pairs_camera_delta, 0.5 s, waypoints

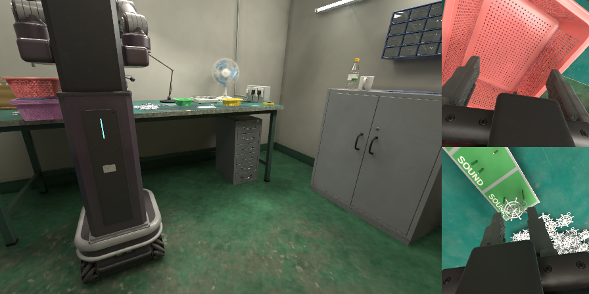R -688 -342 1420, -1 95 32, -6 -32 95, 34. L -919 -433 1059, -1 95 32, 79 -19 58, 94. Base. Camera 963, 2 -95 -32

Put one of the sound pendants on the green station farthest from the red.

R: position x=+0 y=+2 z=+0 rotation rx=-0.1 ry=-0.8 rz=+0.1 grip=-6 | L: position x=+0 y=+0 z=+0 | base forward=+0 left=+0 turn_left=+0.0
